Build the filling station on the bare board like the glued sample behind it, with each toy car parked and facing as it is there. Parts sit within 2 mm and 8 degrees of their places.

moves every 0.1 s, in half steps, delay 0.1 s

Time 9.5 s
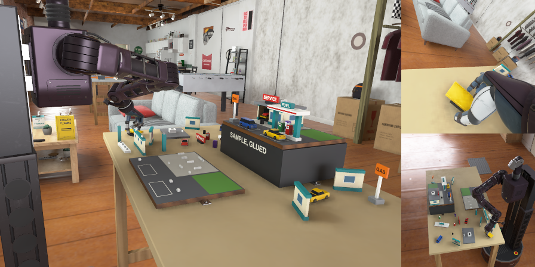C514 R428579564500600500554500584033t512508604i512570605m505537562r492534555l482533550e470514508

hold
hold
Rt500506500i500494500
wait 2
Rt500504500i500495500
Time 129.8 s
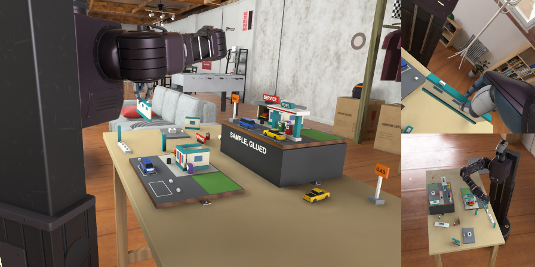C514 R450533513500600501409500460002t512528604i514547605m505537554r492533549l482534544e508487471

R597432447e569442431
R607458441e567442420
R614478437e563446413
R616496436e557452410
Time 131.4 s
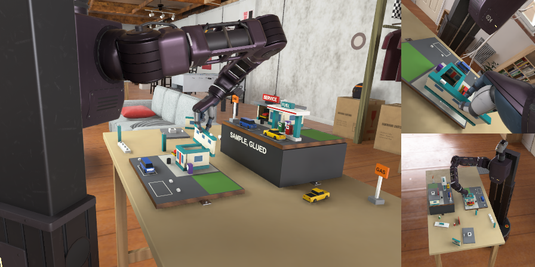C514 R504557484500600500408500460002t514528605i514547605m505538553r491535547l482535543e539486438

R496512498t501512496r500501500
R496506498
R497504499
R498502501
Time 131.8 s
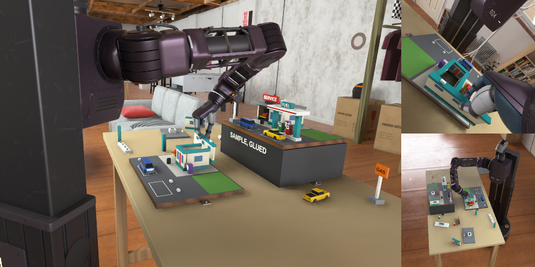C514 R504561483500600500408500460002t514528604i514547605m505538553r491536547l482535543e539489439

hold
R497500499
hold
hold
hold
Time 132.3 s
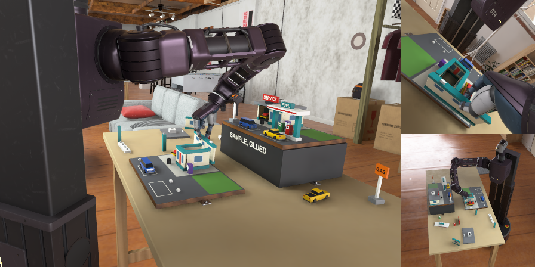C514 R504562484500600500408500460002t514528604i514547605m505538553r491536547l482535543e539489439

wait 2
R495500499499500498500
R489500497495500496500
R485498497492500493500
R485498497492498493500
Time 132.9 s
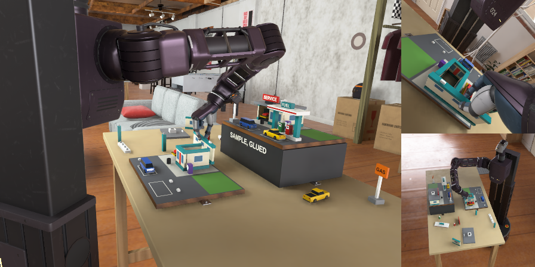C514 R503562483502600498408501460002t513528604i514547605m505538553r491536547l482535543e539489439

R489504497494498494500
R495508499t500512496
R497510499
R497508499
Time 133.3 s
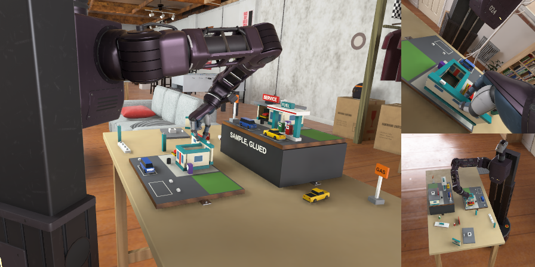C514 R502563483505600495409502459002t513528604i514547605m505538553r491536547l482535543e537489442

R497510499
R497510499
R497510499
R499510498
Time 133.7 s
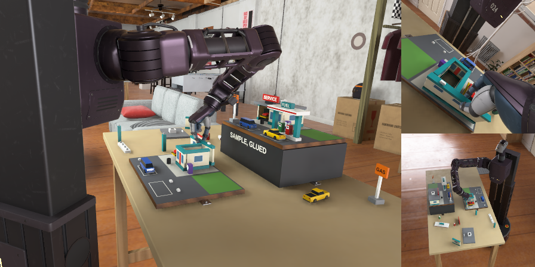C514 R502565483505600495409502459002t512528604i514547605m505538553r491536547l482535543e537490442

R497498499
R499498498
hold
hold
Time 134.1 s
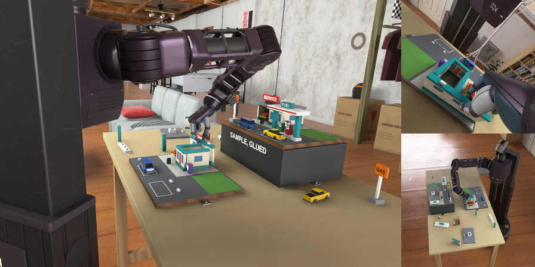C514 R502565483505600495409502459002t512528604i514547605m505538553r491536547l482535543e537490442

hold
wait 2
R499494498
R499490498t503512496i502489496
R499488498
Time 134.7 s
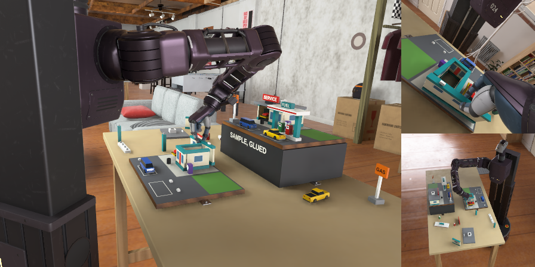C514 R502564483505600495409502459002t512528604i514547605m505538553r491536547l482535543e537490442

R497490499
hold
R497496499
hold
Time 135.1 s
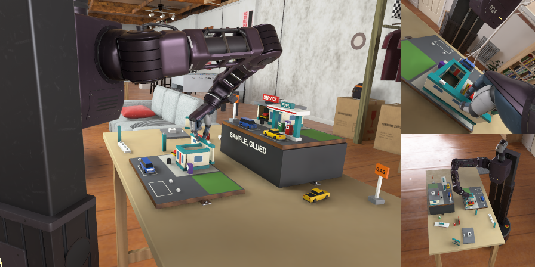C514 R502563483505600495409502459002t513528604i514547606m505538553r491536547l482535543e538490442

hold
R497498499
hold
hold
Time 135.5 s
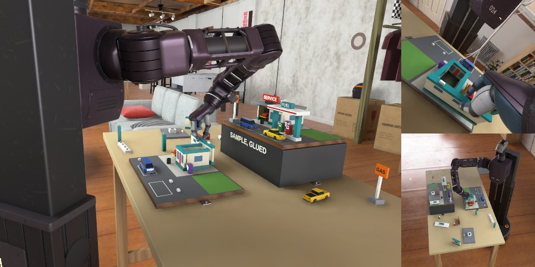C514 R502563483505600495409502459002t513528604i514548606m505538553r491536547l482535543e538490442

R497500499498502501500
R497502499498508504500
R497506499496508505500
R497508499
